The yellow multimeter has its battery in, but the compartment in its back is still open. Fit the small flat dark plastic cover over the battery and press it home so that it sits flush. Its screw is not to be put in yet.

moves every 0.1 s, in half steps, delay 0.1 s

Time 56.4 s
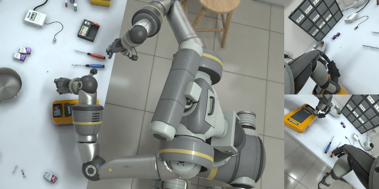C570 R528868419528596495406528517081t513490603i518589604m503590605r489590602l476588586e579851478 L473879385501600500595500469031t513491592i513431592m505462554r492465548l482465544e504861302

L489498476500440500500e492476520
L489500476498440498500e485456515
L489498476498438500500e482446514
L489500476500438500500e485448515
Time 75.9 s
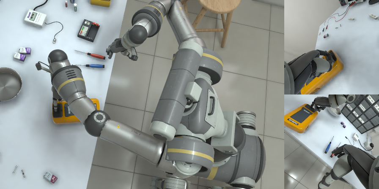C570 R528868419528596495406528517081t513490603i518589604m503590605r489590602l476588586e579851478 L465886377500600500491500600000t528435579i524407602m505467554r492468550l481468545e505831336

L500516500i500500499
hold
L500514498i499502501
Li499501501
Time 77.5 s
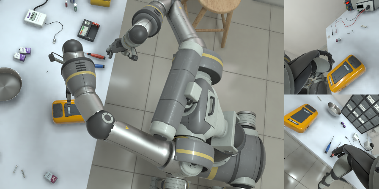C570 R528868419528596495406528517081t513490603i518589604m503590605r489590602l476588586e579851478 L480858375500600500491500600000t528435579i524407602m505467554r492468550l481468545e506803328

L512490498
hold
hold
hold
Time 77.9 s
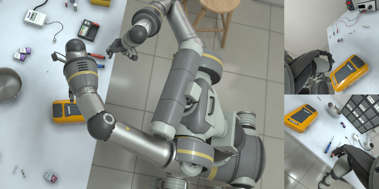C570 R528868419528596495406528517081t513490603i518589604m503590605r489590602l476588586e579851478 L482856374500600500491500600000t528435579i524407602m505467554r492468550l481468545e507800326

hold
Lt499505507i499501501m500501504
Lt497523520i497502502m500500519r500504509l501503504
Lt492554526i495503502m499478544r499494536l501502523
Lt489562517i495503501m499450545r498465551l498482542
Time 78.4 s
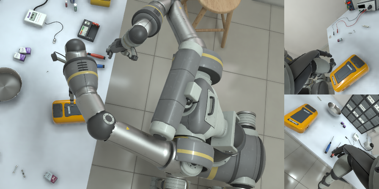C570 R528868419528596495406528517081t513490603i518589604m503590605r489590602l476588586e579851478 L482856374500600500491500600000t526448593i522408603m505468567r492472556l482470549e507800326

Lt488551505i496502501m499452529r497442540l494449537
Lt492529497m500469507r499453516l493447517
Lt496513497m500484500l498463496
Lr500488498l500486494
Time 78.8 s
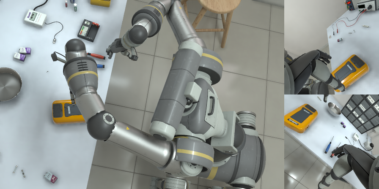C570 R528868419528596495406528517081t513490603i518589604m503590605r489590602l476588586e579851478 L482856374500600500491500600080t514507604i518410604m504418606r489419604l476422591e507800326

Ll500492496
hold
hold
hold
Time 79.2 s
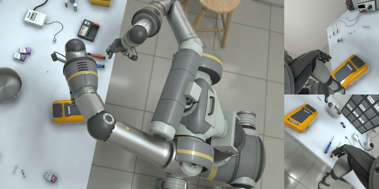C570 R528868419528596495406528517081t513490603i518589604m503590605r489590602l476588586e579851478 L482856374500600500491500600080t513510603i518411604m504411606r489410602l476413586e507800326

hold
hold
hold
hold
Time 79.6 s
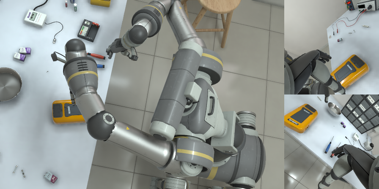C570 R528868419528596495406528517081t513490603i518589604m503590605r489590602l476588586e579851478 L482856374500600500491500600080t513510603i518411604m504411606r489410602l476412586e507800326

hold
hold
hold
hold
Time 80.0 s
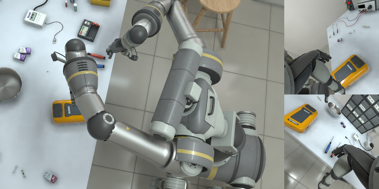C570 R528868419528596495406528517081t513490603i518589604m503590605r489590602l476588586e579851478 L482856374500600500491500600080t513510603i518411604m504411606r489410602l476412586e507800326

done
